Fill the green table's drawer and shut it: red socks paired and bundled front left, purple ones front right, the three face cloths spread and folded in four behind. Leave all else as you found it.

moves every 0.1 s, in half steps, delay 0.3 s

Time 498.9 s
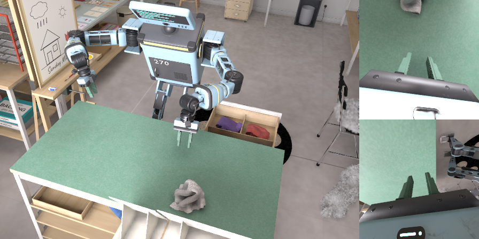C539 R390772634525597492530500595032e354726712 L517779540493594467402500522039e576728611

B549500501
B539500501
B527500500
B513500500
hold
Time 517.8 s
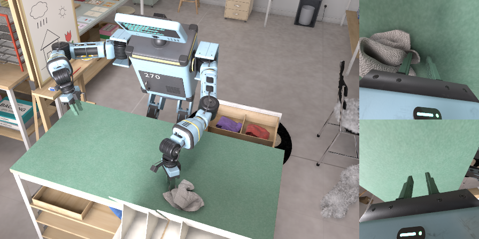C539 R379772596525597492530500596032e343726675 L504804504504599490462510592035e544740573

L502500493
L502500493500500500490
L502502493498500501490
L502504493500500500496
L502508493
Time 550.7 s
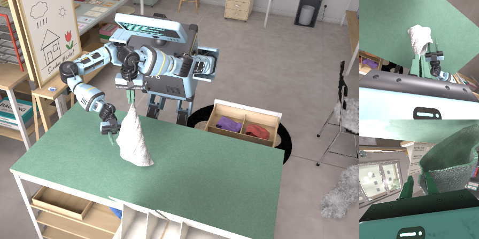C539 R440772540538514408590517540031e362735636 L458714541500600500400500504003e509691588

hold
R500500500500500500483
hold
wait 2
R500500500500500500493
R500500500500500500493
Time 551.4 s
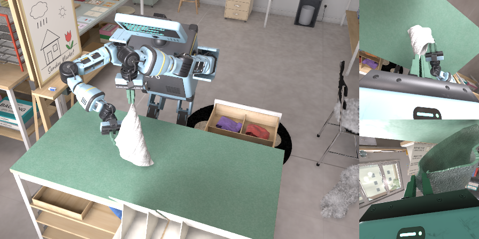C539 R439772540538514408590517540014e362735636 L458714541500600500400500504003e509691588

R500500500500500500495
hold
hold
hold
hold
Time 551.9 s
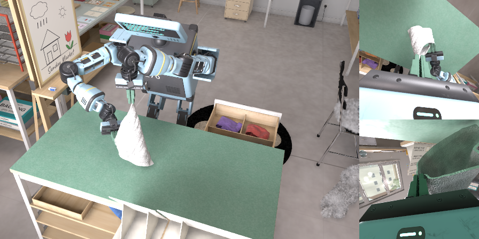C539 R439772540538514408590517540003e362735636 L458714541500600500400500504003e509691588

R497496503504498501500 L504498501498506501500
R491492507509494502500 L509498504496512501500
R486486510513490502500 L514498506494518502500e550494479
R483484513515488502500 L519498507492524502500e557490480
R484482515517486501500 L519496507493526504500e556490484
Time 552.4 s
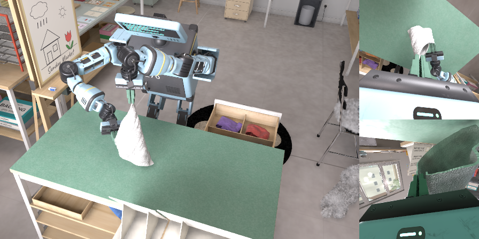C539 R439772540538515409590517540003e362734636 L459714541500600499400500506003e511691588

R484482515517486501500 L519498507495526504500e548494486
R483478513518486503500 L517498508494526502500e545500489
R484480515520486503500 L516500506492526502500e543500490
R485480515519486501500 L516500506492528502500
R486478516517486501500 L516498504493528504500
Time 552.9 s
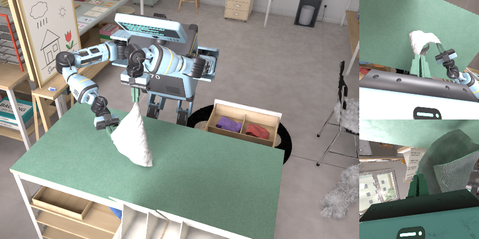C539 R435768544548528417584512552003e358722640 L463714543497600493404499527003e525689583

R486478516518486503500 L516498504493526504500
R488478516518486503500 L516498504492526502500
R488476516516484504500 L513500502492528502500
R488476516514484506500 L511500503495528504500
R488476518513484511500 L511500501495526505500
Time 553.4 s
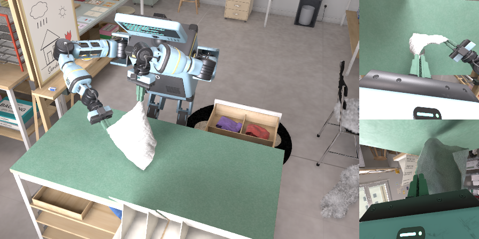C539 R430762548557543430576505564003e358706644 L468714544491599487414499551003e536690580

R488474518510484514500 L513502501496526507500
R489474520510484514500 L513502502496526507500
R491474519510484512500e511470509 L513504501496526507500
R491472519510484512500e505482509 L511504501495526505500
R489472520510482512500e503484510 L511506501495526505500
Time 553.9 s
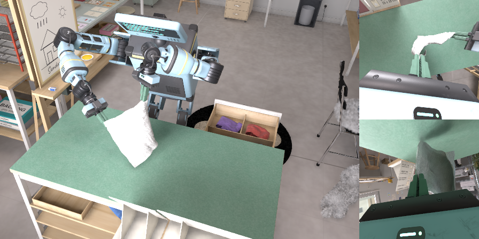C539 R427755553562556445566501575003e362691647 L471714545483597485430499571003e544693578

R491472521508482514500e504486507 L509506502496526507500
R493474521508484514500e504490505 L509506502496528507500
R495476520510484512500e502496501 L509506502495528505500
R495472518510482512500e504496499 L507506502495526505500
R494476516510486514500e505496496 L505508505498526507500
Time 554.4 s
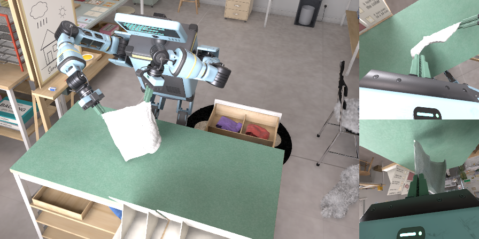C539 R424748558561568460553502585003e364685649 L474715545473595486450499586003e553697577

R496476516508490514500e506492498 L506508507498526509500
R498476515506492515500e508488500 L506510507500526508500
R498476513506492515500e512484499 L506510507500526508500
R496480514506494515500e512484499 L504514507500528508500
R495478512506494515500e513484501 L505512509500528508500
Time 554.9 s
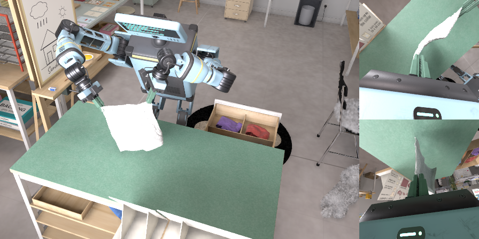C539 R422741563556579474542500591003e365683650 L476717546464593490473499596003e559702576

R495478512506494515500e512486499 L505514509500526506500
R495478512506494515500e514486498 L505516509500526508500
R497478511506494515500e513488496 L505516509500526508500
R497478511506494515500e513488496 L505518509500526508500
R499478511506494515500e513488496 L503518512500526508500
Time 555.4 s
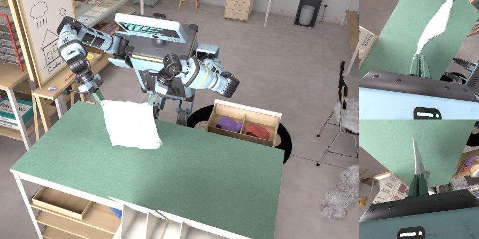C539 R421735567545587482536500593003e368679649 L477721549456590501499499600003e563708575

R499480511504494515500e513490494 L503520512502526506500
R498484509503496512500e509494495 L503516510500522506500
R500490506504496507500e507498494 L502512506499516504500
R501496504504498505500e505502495 L501506504501508502500
Re501502498
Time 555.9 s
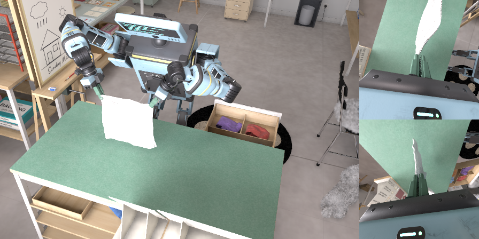C539 R420729570533594489531500595003e372676648 L478726552450586513523499597003e565715574

hold
hold
hold
hold
hold
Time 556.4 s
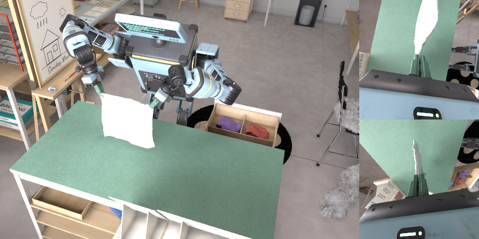C539 R420727571529595491530500595003e373676647 L479727553449585516530500595003e566717574

hold
R502500514e488506508 L506500513
R504500530e474514518 L512500528499500498500
R509502547e463522525 L517502545
R513504561499498498500e458528529 L522504556499500496500
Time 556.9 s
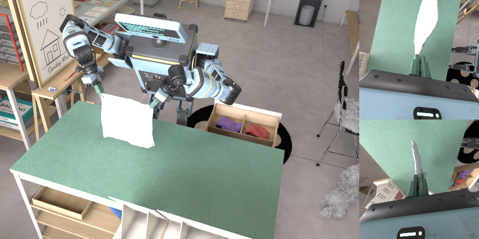C539 R420727571529595491530500595003e373676647 L479727552450585516530500595003e566717574

R514506565e459530530 L523506560499502496500
R517508566e462534526 L524506562499502496500e535496513
R520510569e465536523 L526510568499500496500e537496514
R521512575e467536524 L527512573499500496500e535498515
R520516571e472536518 L524518568499500496500
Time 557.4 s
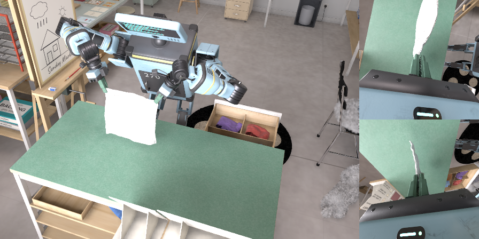C539 R423728582530595490530501595003e363682654 L483728563451586515530500595003e574717576

R519522559e476538511 L518522557499502496500
R511532532e482542497 L511532530498502494500
R501542504e488542487 L503542503500500492500
R493552481 L495550481500500494500
R491558469 L489556468498500494500
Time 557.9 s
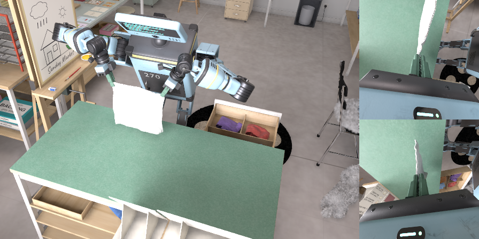C539 R428732603530595490530501595003e355692660 L489732584455588514530501595003e583717580

R489552462 L487552462
R486546458 L486546458
R484540452 L484540452
R483538449 L483538449
R482538445e513510471 L482536445
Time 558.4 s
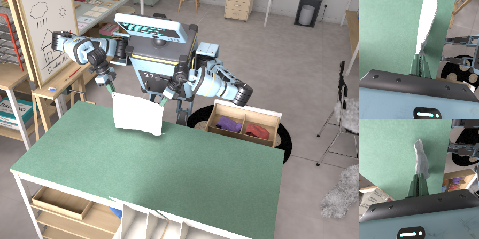C539 R427745599530595491530500595003e353701656 L488744580460591513530500595003e581723579

R482538445 L482536445
R485538446 L483538447
R483540447 L481540447
R483540449 L481540449e477512492
R484540452 L484540452e479508493
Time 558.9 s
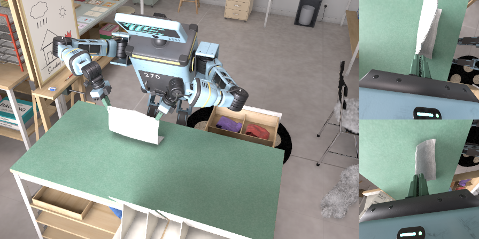C539 R422757584530595491530500595003e355706648 L484757565460591513530500595003e576729577

R486542452 L486540452
R486542452 L484542452
R484544452 L484544452500500500500
R484542452 L483542455
R484542452e521518473 L483542455
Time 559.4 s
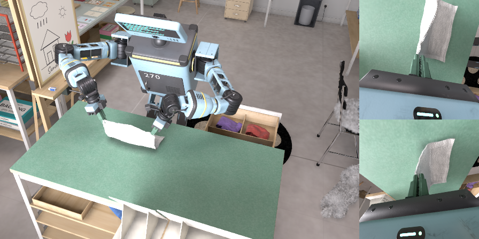C539 R418768570530595491530500595003e359712640 L479768551460591512530500595003e569733575

R484544452 L484544452500500500500
R486544452 L484544452
R486546452 L485544454
R484542452499500502500 L485544454
R485542454 L485544454
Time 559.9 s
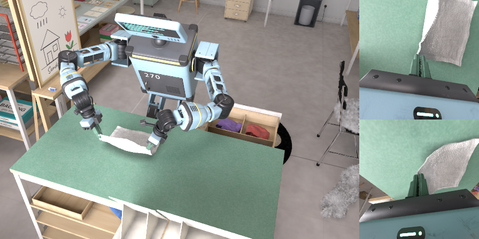C539 R414779558531595491530500595003e365718632 L475779539460591513530500595003e560738573

R485544454 L483544455
R485542454 L483542455501500502500
R489534462 L488536464
R492524473 L491526476
R496512487498500501500 L497514488
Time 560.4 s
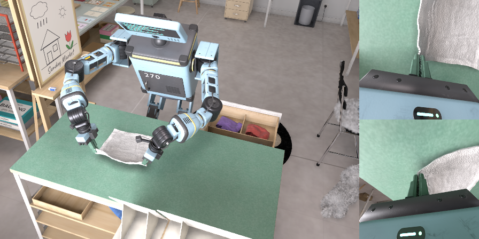C539 R410793544530595491530500595003e375727623 L471793525460591513530500595003e546742573

hold
hold
hold
R499490502 L501486502499500498500
R498478507 L501472504499500496500
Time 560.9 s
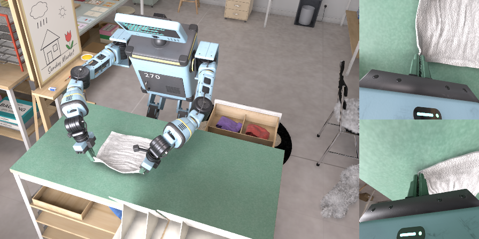C539 R408799538530595490530500595003e382732619 L469799519459590513530500595003e536743574

R499466513 L503458512498500492500
R501462518 L504452520498500492500e527472492
R502460522 L505450526496502495500
R506464527498500501500 L508454529
R507466531496500501500 L510458537496500501500
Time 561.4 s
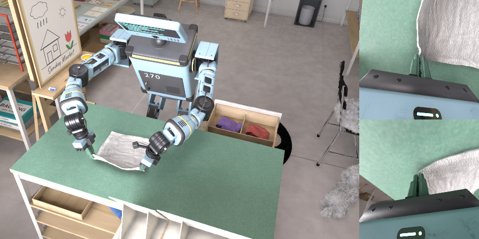C539 R408794539530595490530500595003e379729620 L469793520462592512530500596003e538740573

R508470537494500502500e463468531 L513462544494500502500
R509478539494500502500 L513472546492500502500
R512486540492500502500 L514480548490500503500
R510494541491498505500 L514490550488500503500
R510496541487498506500 L515494552487502506500
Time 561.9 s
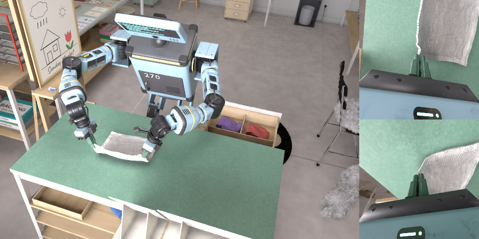C539 R409784547528595487530504595003e370722627 L472781529464593508530503595003e551736572

R510496543485500504500 L515496552487502506500e555496511
R510498543487500504500 L515498552487500504500e547498512
R512502542487500504500 L514502550487500504500e546502514
R513506540487500504500 L515508546485500504500
R513516538487500504500 L515518544485500504500
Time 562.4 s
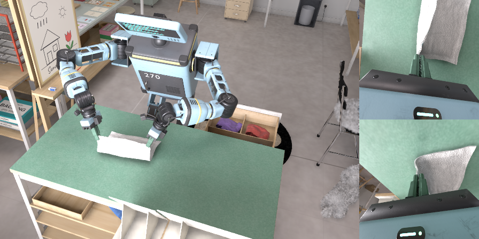C539 R412782557525594478529514595003e360717638 L475778542461592499530514594003e567736575

R510524537485500504500 L515528544487500506500
R510530537485500504500 L514536542487500506500
R512532534487500506500 L513540540485500504500
R509532533487500506500 L512540536487500504500
R509532531487500504500 L512538534487500504500
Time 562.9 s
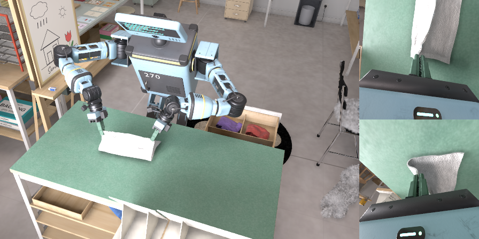C539 R415784568521591465529528591003e354717647 L479780556457589486529528592003e578738579

R508532529488500503500 L510538535487500504500
R507532525488500503500e495522510 L509540533488500503500
R505528519490500503500e499518504 L509534523491500505500
R504520513494500502500 L506526515495500504500
R502510508 L503514510496500501500
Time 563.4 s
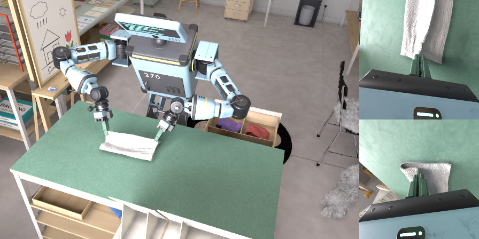C539 R418793577518587453527541587003e351723651 L482791566453585475527541587003e585745584

hold
hold
hold
hold
hold
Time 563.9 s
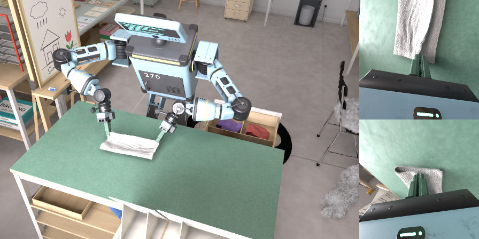C539 R419798581517584448527547584003e350726653 L484798572451582470527547584003e587750586

R501502504 L503504503
R502506508499500502500 L504506507
R502508514 L506508513
R505508517 L507510517
R504506515 L506510515
R501506510 L505508509
R499504504 L504504505
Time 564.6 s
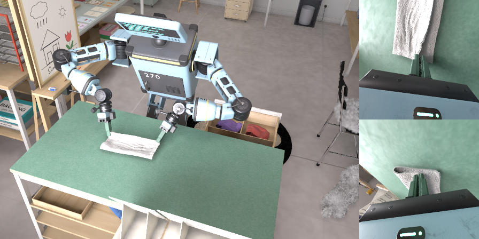C539 R420799583516584448526547584003e350727653 L485799573451582470527547584003e588750587

hold
hold
hold
R501498502500500500510 L500498500500500500510
R499496504500500500522 L502496499502500499522
R495490505506500498500 L504490499505498495500
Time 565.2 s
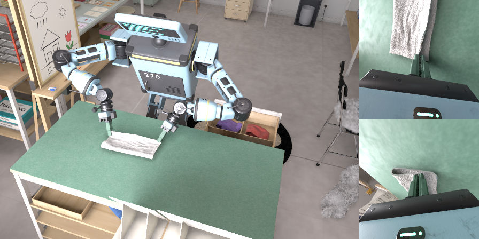C539 R420800585516584448526547584003e350728654 L486801576451582470527547584003e589752588

R493484510513500496506 L508484500510496491506
R485472515519500495500 L513474501516496485500e488464480
R480462516523500491500 L516464499520496482500
R479462514519500493500e490462524 L516462499516496485500
R483468513513498494500 L513468501511498488500
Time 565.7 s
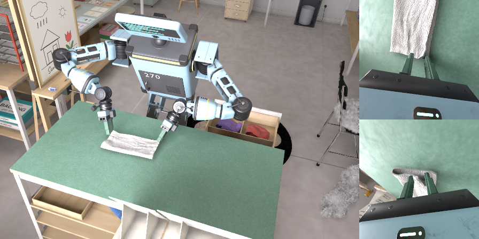C539 R419798587517586452527543586029e349726655 L487799576455585473527542586028e588749587

R491480507508498498500 L508482500507500494500
R498494501504500499503 L502494499504500499503
hold
hold
hold
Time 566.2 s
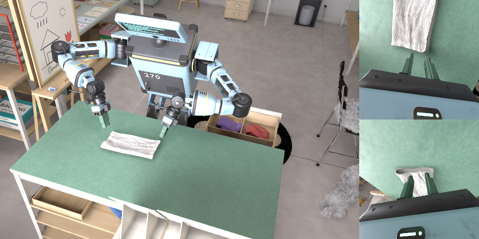C539 R414790590522591465528528592029e347718660 L490790575466592483529528592028e585741583

hold
R494498502 L499500498502494499500
R488496501502500499500 L498500494504484499500
R482492501504500499500 L496498493506476498500
R476488503506500500500 L495498491508470498503
R474486503506500500500 L495498491510468497500
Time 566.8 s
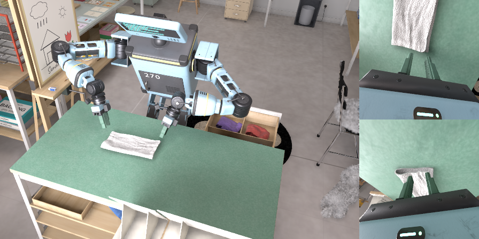C539 R414790590522591466528527592032e347718660 L490790575466593484527526593031e585741583

R476488503506500498500 L497498490510468499500
R476488503506502498500 L497498490508468500500
R476488505 L495498491508468498500
R476488503504500501500 L495498491510468497500
R473488501506500500500 L495498491510468499503e483494492
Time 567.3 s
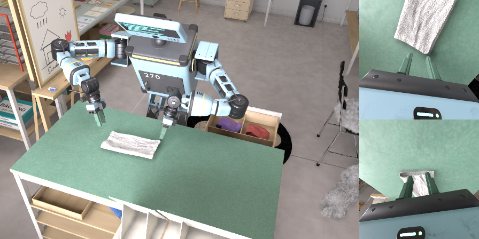C539 R408787591522593471529523593032e346717665 L489790573473595482501519598034e580742580

R476488503506500498500 L497498490510468499500
R476488503506500498500 L496498493510468499500
R474488503506500500500 L496500493510468497500
R476488503506500500500 L495498491508468498500
R476490503506500498500 L496498493508468500500
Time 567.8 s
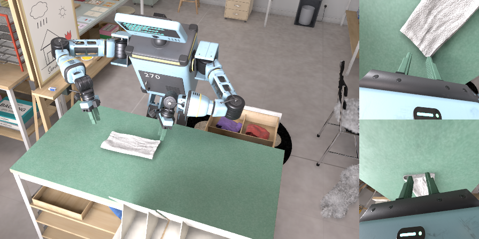C539 R402783592522594475529518594032e345717669 L488789570479596483474511596037e575742578

R476488503506500498500 L496498493510468499503
R474488503506500500500 L496498493510468497500
R476488503504500501500 L495498491510468497500
R476488503504500499500 L495498491510468499500
R476486505506500498500e500490508 L496498493508468500500
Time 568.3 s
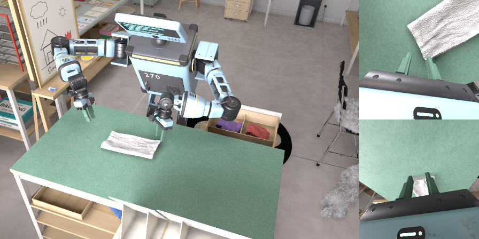C539 R395780593523595480529513595032e344717671 L487789568486598486446504584037e570743577

R474488503506500500500 L496498493508468498500
R476488503506500500500 L496496493510468497500e486494496
R475488501506500498500 L496496493510468499503
R476488503506500498500 L495498491508468500500
R476488503506500500500 L494500493510468497500
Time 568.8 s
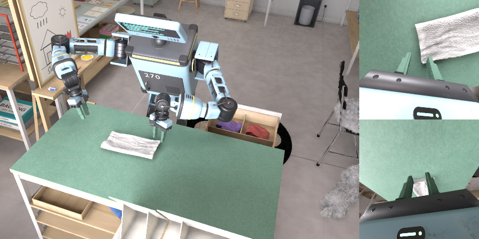C539 R388777594524596485530508595032e344715673 L486788566491599491422498563040e566744576

R476488503504500501500 L494498493510470497500
R480490504504500499500 L496498495508476500500
R486494502 L497498497504482501500
R492496500 L499500498502490499500
hold
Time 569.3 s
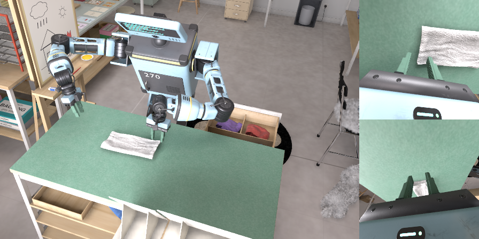C539 R380773594524597491530502596032e344714674 L484787564495600499406496533040e562743575

R500500500 L500500500
hold
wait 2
L498508501
L494520502501500502503
L492532502
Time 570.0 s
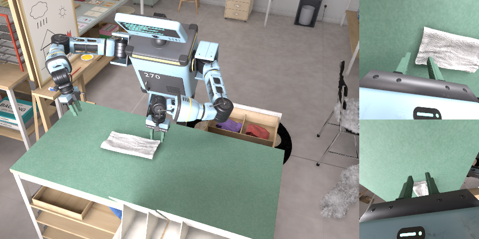C539 R378772595525597492530501595032e344714674 L484787563495600501403495525043e561744575

L490538501501502504500
L488542503
L488540503501502504500
L490532503
L494522500e500504500
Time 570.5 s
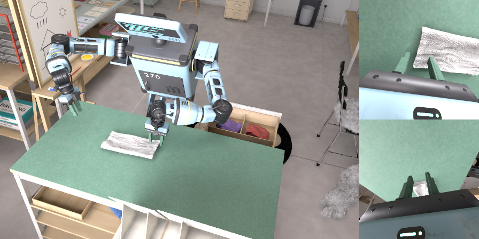C539 R378772595525597492530501595032e344714674 L482795563493600502404493526046e561747576

L498512501500500500503
hold
hold
L500500500
hold
